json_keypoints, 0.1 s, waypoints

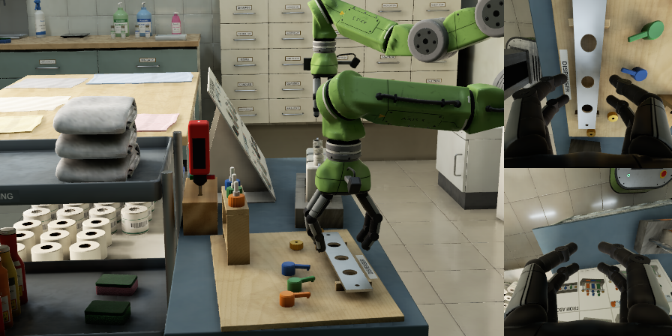R 431 -435 171, 0 0 -100, 0 100 0, 30, tips 18 -23 147, 18 23 147, -18 23 147, -18 -23 147. L 398 234 62, 0 0 -100, 98 18 0, 62, tips 18 39 147, 18 -39 146, -18 -39 146, -18 39 147. Base. Camera 433 1471 519, 9 -96 -26, -100 -9 -1
{"right": {"points": [431.4, -435.1, 291.2, 431.4, -459.7, 171.1, 431.4, -410.1, 171.2], "thumb": [18.4, -22.8, 146.5], "index": [18.4, 22.9, 146.7], "middle": [-18.4, 22.9, 146.7], "ring": [-18.4, -22.9, 146.7]}, "left": {"points": [397.7, 234.4, 181.6, 438.2, 242.0, 61.7, 357.5, 226.9, 61.6], "thumb": [18.4, 39.2, 146.9], "index": [18.4, -38.9, 146.1], "middle": [-18.4, -38.5, 146.0], "ring": [-18.4, 39.2, 146.9]}, "base": [0.0, 0.0, 0.000]}

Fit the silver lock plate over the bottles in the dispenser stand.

{"right": {"points": [432.0, -435.1, 291.2, 432.1, -460.2, 171.2, 432.1, -409.9, 171.2], "thumb": [18.4, -23.4, 147.1], "index": [18.4, 23.4, 146.8], "middle": [-18.4, 23.4, 146.8], "ring": [-18.4, -23.4, 146.8]}, "left": {"points": [397.8, 234.1, 150.8, 438.1, 241.6, 30.9, 358.1, 227.0, 30.7], "thumb": [18.4, 38.7, 145.9], "index": [18.4, -39.2, 146.2], "middle": [-18.4, -38.8, 146.1], "ring": [-18.4, 39.1, 147.0]}, "base": [-0.1, 0.1, 0.000]}
